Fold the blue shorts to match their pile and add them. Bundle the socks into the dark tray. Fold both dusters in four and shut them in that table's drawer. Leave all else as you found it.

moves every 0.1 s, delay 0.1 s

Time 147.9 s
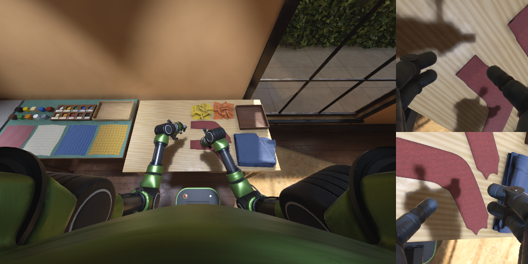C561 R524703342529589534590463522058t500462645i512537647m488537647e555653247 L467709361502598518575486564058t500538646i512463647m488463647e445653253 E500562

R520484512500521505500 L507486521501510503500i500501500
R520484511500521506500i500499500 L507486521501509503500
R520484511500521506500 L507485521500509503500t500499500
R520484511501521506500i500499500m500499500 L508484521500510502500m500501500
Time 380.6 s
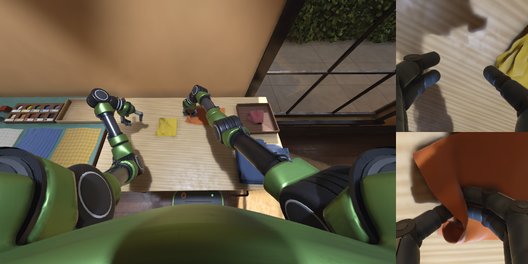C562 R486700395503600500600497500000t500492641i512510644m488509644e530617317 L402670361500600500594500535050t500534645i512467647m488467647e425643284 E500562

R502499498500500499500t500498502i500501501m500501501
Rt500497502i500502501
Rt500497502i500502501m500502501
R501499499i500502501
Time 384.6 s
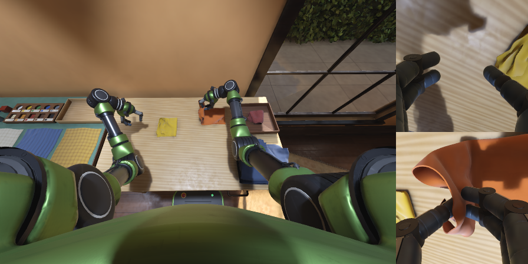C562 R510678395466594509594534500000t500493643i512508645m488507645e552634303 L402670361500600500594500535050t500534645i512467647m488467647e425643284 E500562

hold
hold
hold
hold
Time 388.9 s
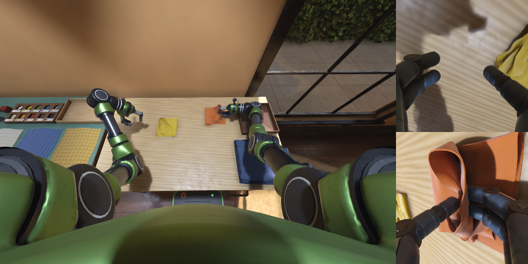C562 R539694395433570523572569501014t500484644i512516646m488516646e570631305 L402670361500600500594500535050t500534645i512467647m488467647e424643284 E500562

R499497499
R499496499t500497500
R499496499
R499496499
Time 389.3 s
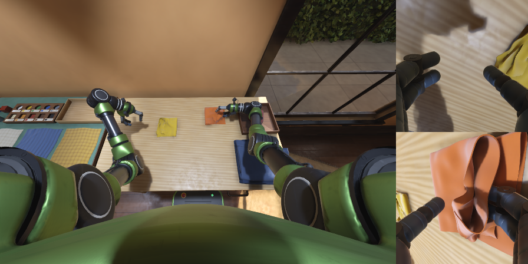C562 R539693395433570522572569500040t500471645i512528647m488527647e570632305 L402670361500600500594500535050t500534645i512467647m488467647e424643284 E500562

R499496499
R499496499
hold
R503497499
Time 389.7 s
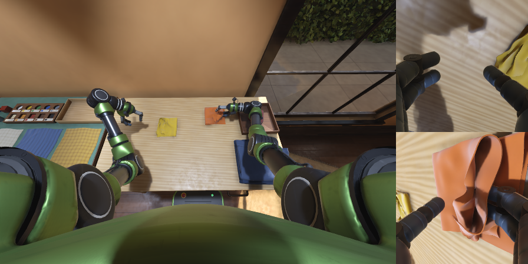C562 R538692395433570523572569501040t500471645i512528647m488528647e569632304 L402670361500600500594500535050t500534645i512467647m488467647e424643284 E500562

R508498498
R514498499
R517499499
R521498499
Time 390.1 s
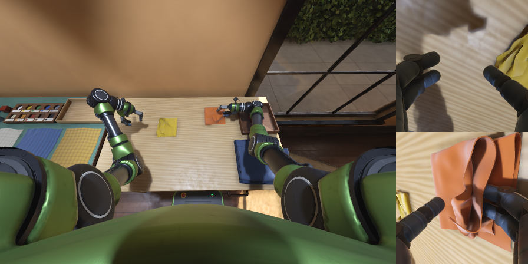C562 R541692395433570523572569501040t500471645i512528647m488528647e570632304 L402670361500600500594500535050t500534645i512467647m488467647e424643284 E500562

R522497498
R522495498
R521494499
R518492499
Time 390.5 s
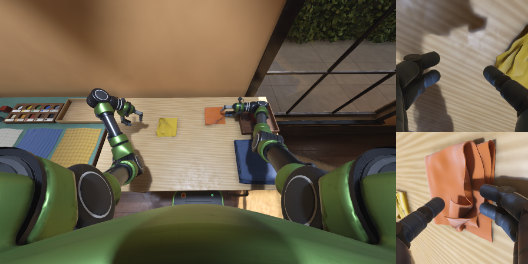C562 R549691395433570523572569501040t500471645i512528647m488528647e574630306 L402670361500600500594500535050t500534645i512467647m488467647e424643284 E500562

R514492498
hold
R504496499
hold
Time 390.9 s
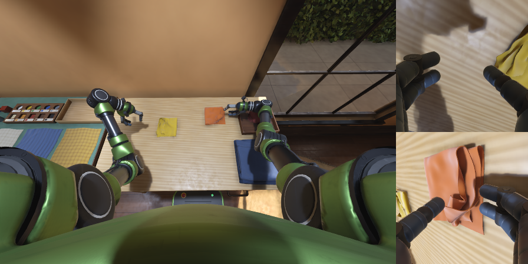C562 R553689395433570523572569500040t500471645i512528647m488528647e576629307 L402670361500600500594500535050t500534645i512467647m488467647e424643284 E500562

hold
hold
hold
hold
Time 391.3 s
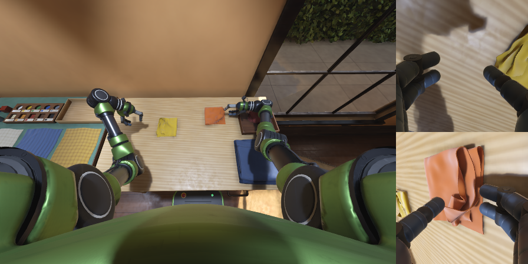C562 R553689395433570522572569501040t500471645i512528647m488528647e577628307 L402670361500600500594500535050t500534645i512467647m488467647e424643284 E500562

R497496498498501498500t500499500i500501500m500501500
R493492498496502495500t500497500i500503500m500503500
R488486498494504491500
R485482497492505487500t500496500i500504500m500504500
R484482497491506485500m500503500
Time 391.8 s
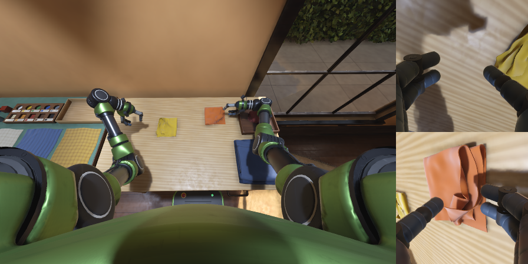C562 R551687395437575521576565496044t500469645i512530647m488530647e574632303 L402670361500600500594500535050t500534645i512467647m488467647e424643284 E500562

R483485497490507485500t500497500m500503500
R484491497491508485500
R486495497491509485500i500501500
R486497497492509485500i500501500
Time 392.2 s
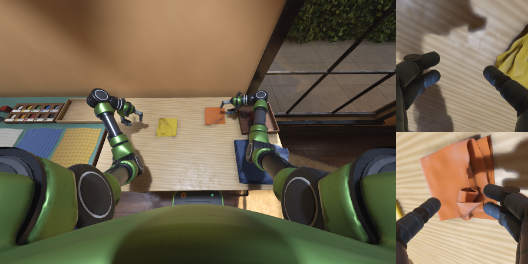C562 R546682394453587516585549483050t500466645i512532647m488533647e568637298 L402670361500600500594500535050t500534645i512467647m488467647e424643284 E500562

R487497497492510486500m500501500
R487498496492510486500i500501500
R487498496492510486500t500499500i500501500m500501500
R487499496492510485500
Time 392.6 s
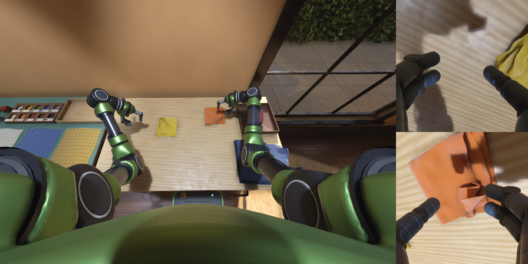C562 R542682393471595511590531469051t500466645i512533647m488533647e562639296 L402670361500600500594500535050t500534645i512467647m488467647e424643284 E500562

R487499496492510485500i500501500m500501500
R488499496492510485500
R489499496492510486500
R489500496492510486500
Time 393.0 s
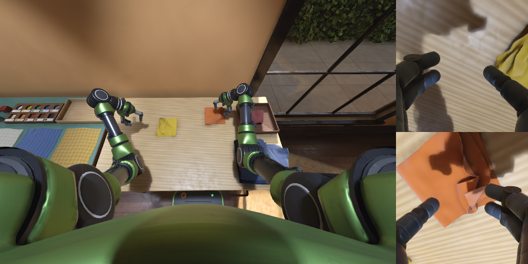C562 R538682392489599504589512456052t500465645i512534647m488534647e557639296 L402670361500600500594500535050t500534645i512467647m488467647e425643284 E500562

R490500497491510485500t500499500i500501500m500501500
R490500497491510485500
R491499498492510485500
R492500498492510486500t500499500i500501500m500501500
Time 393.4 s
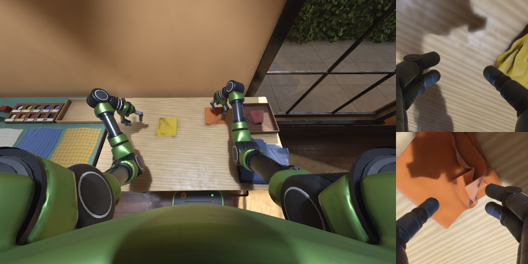C562 R535682391506600493584491446053t500464645i512534647m488535647e552637299 L402670361500600500594500535050t500534645i512467647m488467647e425643284 E500562

R493502499493509487500
R494511499495506491500
R496520499
R498525498499501498500
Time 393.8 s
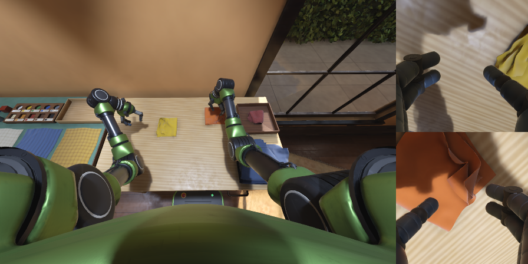C562 R533683390520597484575474439055t500464645i512535647m488535647e547634303 L402670361500600500594500535050t500534645i512467647m488467647e425643284 E500562

R499523499
R500518498
R502514497
R505511495
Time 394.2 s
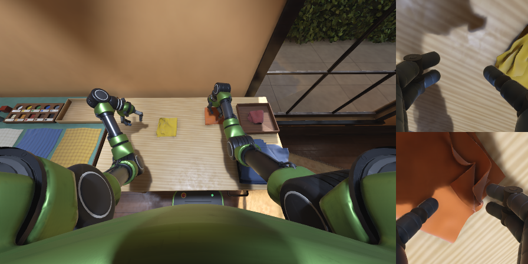C562 R532691390522596482574472438055t500464645i512535647m488535647e546634303 L402670361500600500594500535050t500534645i512467647m488467647e425643284 E500562

R508508493
R510505491
R512502490
R513501489
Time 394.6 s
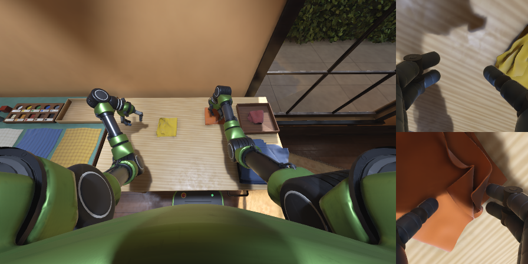C562 R534695388522596482574472438055t500464645i512535647m488535647e548635301 L402670361500600500594500535050t500534645i512467647m488467647e425643284 E500562

R514500488
R515500487
R515499487
R516500486
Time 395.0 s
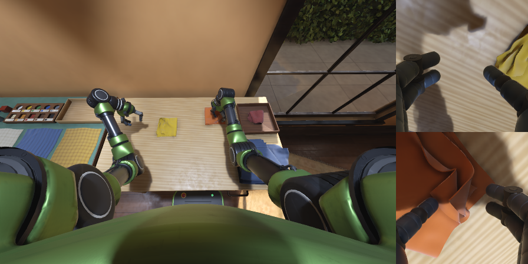C562 R538695385521596483574472438055t500464645i512535647m488535647e549638297 L402670361500600500594500535050t500534645i512467647m488467647e425643284 E500562

R516499486
R515500486
R515499487
R515500487
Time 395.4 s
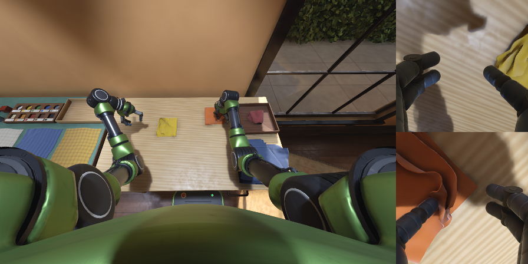C562 R543695380521596483574473438055t500464645i512535647m488535647e552641293 L402670361500600500594500535050t500534645i512467647m488467647e425643284 E500562

R515499488
R514499488
R514499488
R514500487
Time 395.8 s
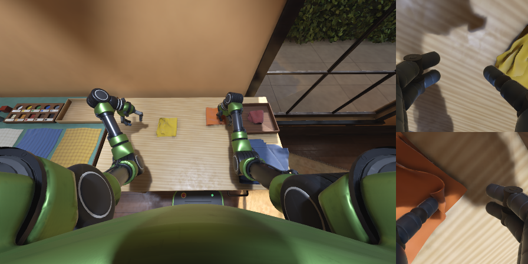C562 R548695376521596483574473438055t500463645i512535647m488535647e553643289 L402670361500600500594500535050t500534645i512467647m488467647e425643284 E500562

R514500487
R515499487
R516498487
R515497487
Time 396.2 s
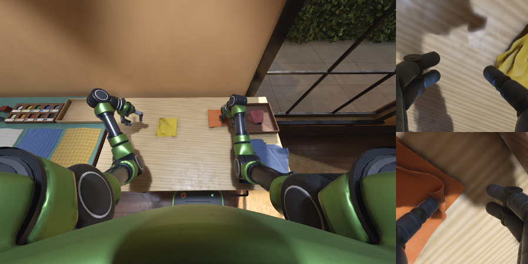C562 R553695372521596483574473438055t500463645i512535647m488535647e555645285 L402670361500600500594500535050t500534645i512467647m488467647e425643284 E500562

R512496489500500501500
R509494492501500502500
R506492493502500502500
R504488495503500503500
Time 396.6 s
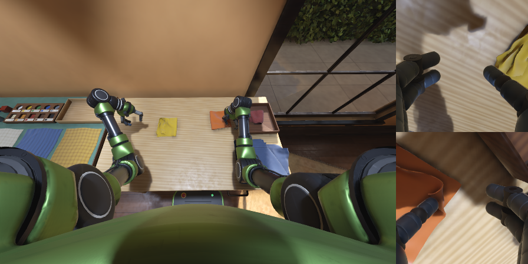C562 R557694369520596483574473438055t500463645i512535647m488535647e556646281 L402670362500600500594500535050t500534645i512467647m488467647e424643284 E500562

R503484496503500503500
R502481497503500504500
R502479497503500504500
R501480497
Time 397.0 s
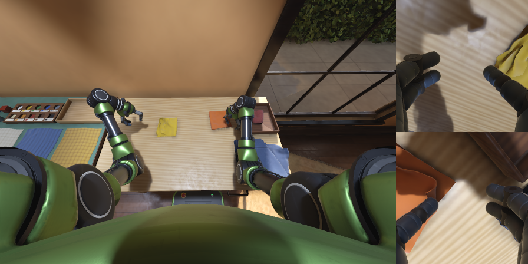C562 R558689368517598487575478437055t500463645i512535647m488535647e557647279 L402670362500600500594500535050t500534645i512467647m488467647e424643284 E500562

R501483498502500502500
hold
R501495499
hold
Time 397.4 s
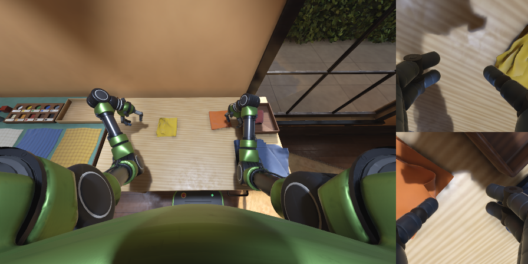C562 R558684367514598489576482437055t500463645i512535647m488535647e558648279 L402670362500600500594500535050t500534645i512467647m488467647e424643284 E500562

hold
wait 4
R501500500
hold
hold
